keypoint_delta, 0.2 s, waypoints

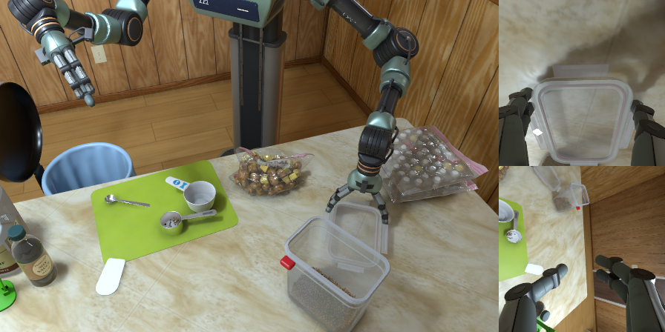R -341 521 735, 54 53 -66, 17 -83 -53, 40, tips 0 -30 145, 12 28 146, -12 28 146. L 303 942 756, -6 98 -18, 94 -1 -33, 126, tips 0 79 143, 12 -77 145, -12 -77 145. Camera 974, 0 71 71, 100 0 0

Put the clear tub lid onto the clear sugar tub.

R500500500t500500500i500500500m500500500 L502498500496501502503500494t500486505i500509504m500511504
